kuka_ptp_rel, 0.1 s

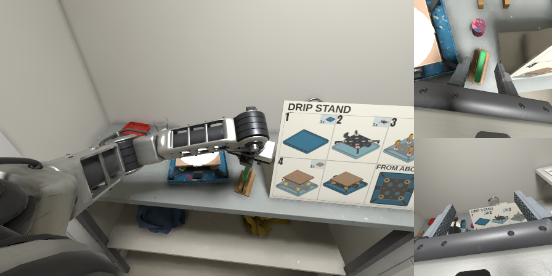R joints 102 61 -37 123 -97 76 39, 397 -179 585, 86 48 -19, 49 -87 0, 110. L joints 52 33 -58 110 -148 96 67, 510 152 120, 52 9 -85, 18 -98 0, 47. Torso joints 465. Base. Head 33 38. Camera 112 47 501, 66 43 -61, 55 -84 0

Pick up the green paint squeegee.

L: PTP_REL {A1 -0.43, A2 0.14, A3 -0.23, A4 -0.24, A5 -0.32, A6 -0.80, A7 -0.21}
